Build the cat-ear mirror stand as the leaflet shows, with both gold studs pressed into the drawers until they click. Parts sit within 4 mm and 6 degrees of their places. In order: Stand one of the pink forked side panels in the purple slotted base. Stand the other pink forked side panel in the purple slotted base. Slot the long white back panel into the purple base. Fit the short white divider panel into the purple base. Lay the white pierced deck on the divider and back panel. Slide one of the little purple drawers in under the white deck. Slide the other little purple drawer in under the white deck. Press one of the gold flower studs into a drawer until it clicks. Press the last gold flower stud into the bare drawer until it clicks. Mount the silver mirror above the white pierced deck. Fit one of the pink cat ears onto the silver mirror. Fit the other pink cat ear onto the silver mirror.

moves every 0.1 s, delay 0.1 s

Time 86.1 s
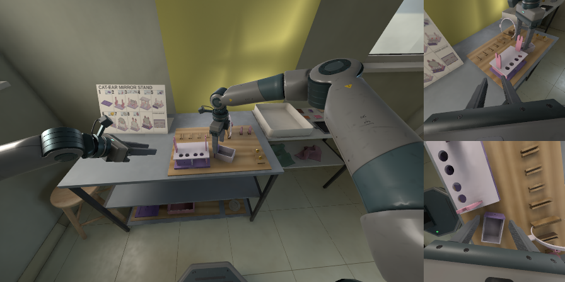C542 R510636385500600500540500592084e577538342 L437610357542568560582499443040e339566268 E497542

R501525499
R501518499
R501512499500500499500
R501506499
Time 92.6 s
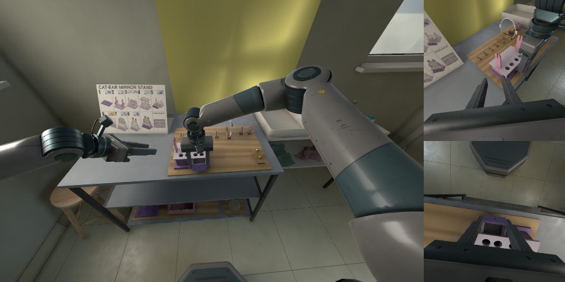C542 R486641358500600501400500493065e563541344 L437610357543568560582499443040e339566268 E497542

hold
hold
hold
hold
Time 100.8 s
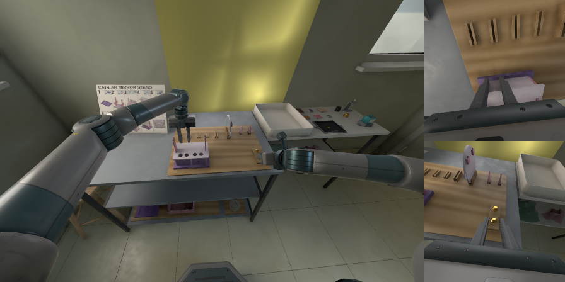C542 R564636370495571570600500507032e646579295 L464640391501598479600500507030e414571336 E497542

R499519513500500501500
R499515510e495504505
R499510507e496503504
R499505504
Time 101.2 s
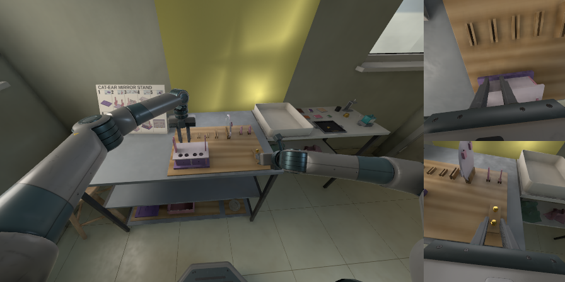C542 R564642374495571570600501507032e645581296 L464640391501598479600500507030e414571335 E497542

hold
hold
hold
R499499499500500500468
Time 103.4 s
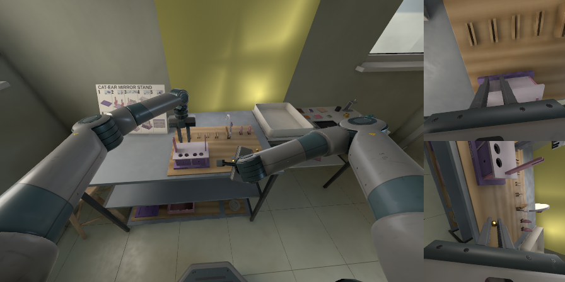C542 R523636362495571570519432570016e610571330 L464640391501598479600500507030e414571335 E497542

R437501483504458458500e409464532
R437503485503458458500
R437504486503458458500
R437504487503458458500
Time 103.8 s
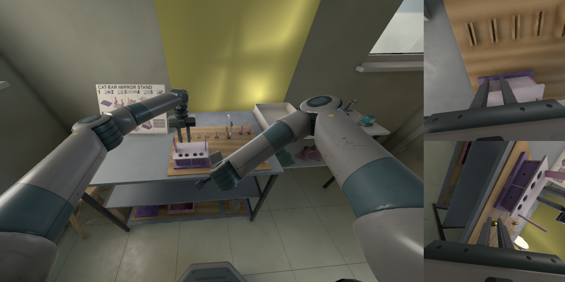C542 R501637357495571571449438559016e574557343 L465640391502598479600500507030e414571335 E497542

R437504487503458459500
R438504487503458459500
R439505488503460460500
R445505489503464464500
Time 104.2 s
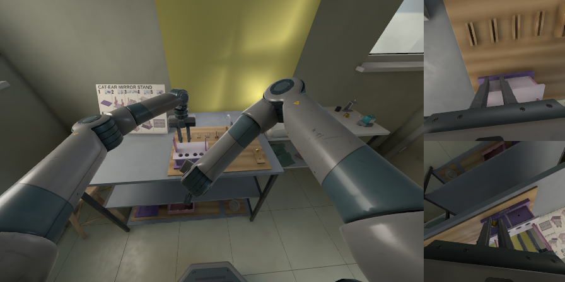C542 R481639354495571571408470524016e546546343 L465640391502598479600500507030e415571335 E497542

R454504492502469469500e436475483
R467502499501477478500e459483487
R479501507501485486500e484494495
R489501511e503507502
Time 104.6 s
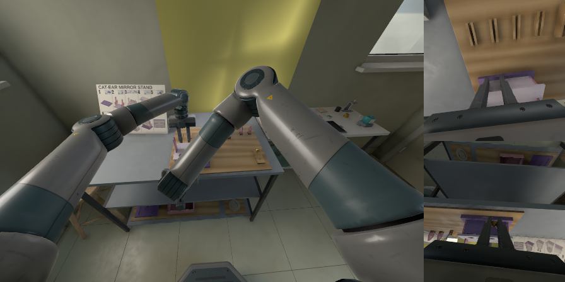C542 R469641353495571570400498496016e530540339 L465640391502598479600500507030e415571336 E497542

R495500512e510513505
Re511511505
R500499503
hold
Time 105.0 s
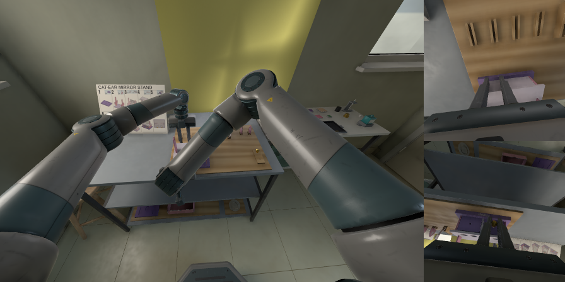C542 R467641356495571570400500493016e531543340 L465640391502598479600500507030e415571335 E497542

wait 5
R502499499
hold
R502499500
hold
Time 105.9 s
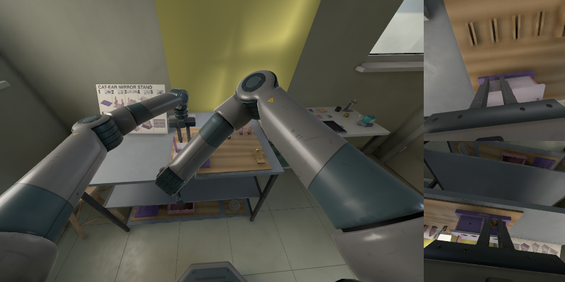C542 R468641356495571570400500493016e532543340 L465640391502598479600500507030e415571335 E497542

hold
R501499499
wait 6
R499499500
hold
hold
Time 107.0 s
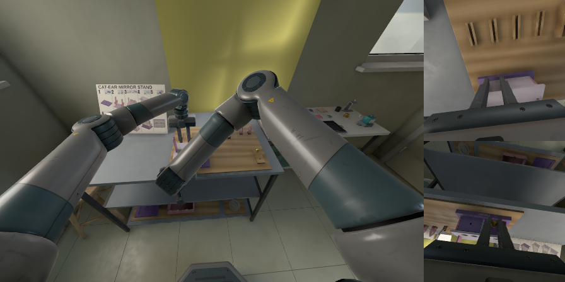C542 R467641357495571570400500493016e532543340 L465640391502598479600500507030e415571335 E497542

R500499501
R500499502
R500499504
R500499505
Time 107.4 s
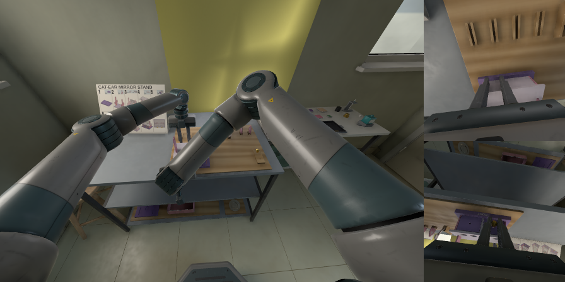C542 R467641357495571570400500493016e532543340 L465640391502598479600500507030e415571335 E497542

R500499506
R501499506
R501499505
hold
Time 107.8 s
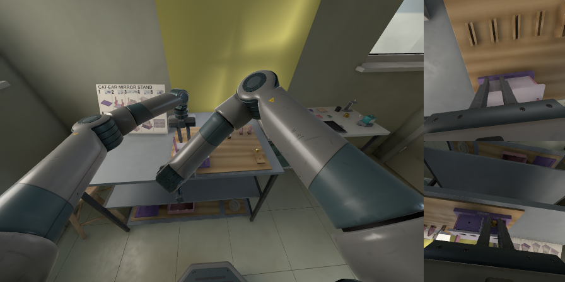C542 R467641359495571570400500493016e533543340 L465640391502598479600500507030e415571335 E497542

hold
hold
R500499502 L501499497
R500499503 L501499495
R500499505 L501499493
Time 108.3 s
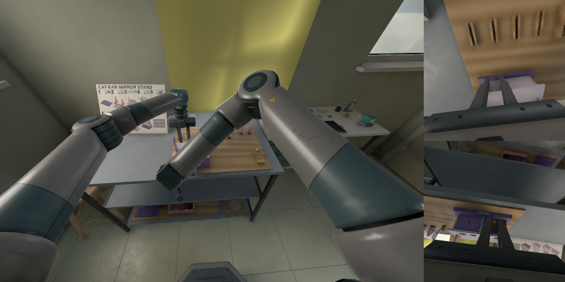C542 R467641360495571570400500493016e533543340 L465640391502598479600500507030e414571335 E497542

R500499507 L501499492
R501499509 L502500490
R501499511 L502500489
L503501488
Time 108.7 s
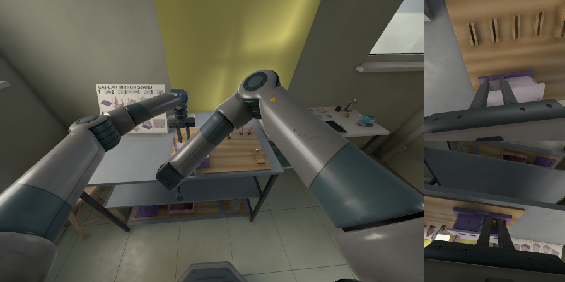C542 R467641360495572570400500493016e533543340 L464640391502598482600500508030e412571335 E497542

hold
hold
R501499511
hold
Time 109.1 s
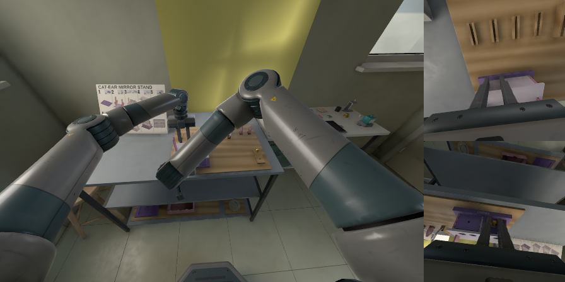C542 R467641360495572569400500493016e534543341 L464640391502599483600500508030e412571335 E497542

hold
R501499507 L502501492
R501499505 L502501495
R501499504 L502501498
R501499503 L501501500
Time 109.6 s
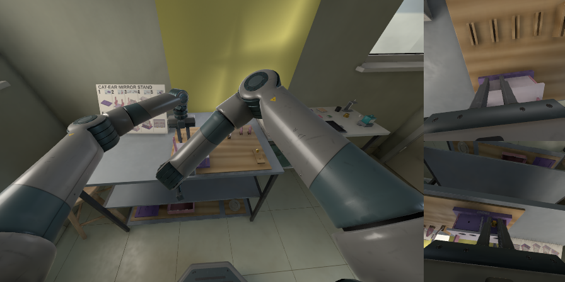C542 R467641360495572570400500493016e533543341 L465640391502598482600500507030e413571335 E497542

hold
R501499502501501500513 L501500499
hold
hold
